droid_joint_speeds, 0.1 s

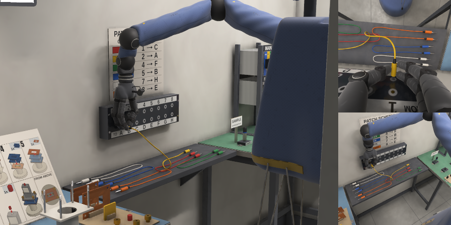R joints 112 12 -117 89 -68 21 75, 817 33 1031, 0 1 -100, -1 100 1, 12, tips 0 -20 176, 15 15 178, -15 15 178. Torso joints 724. Base. Camera -635 1636 1481, 60 -78 -18, -79 -61 0

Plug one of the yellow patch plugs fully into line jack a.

[0.00, 0.05, 0.02, 0.11, 0.00, -0.04, 0.06, 0.85, 0.000, 0.000, 0.000, 0.000, 0.000, 0.000, 0.000, 0.000, 0.000, 0.000, 0.000, 0.000, 0.00]
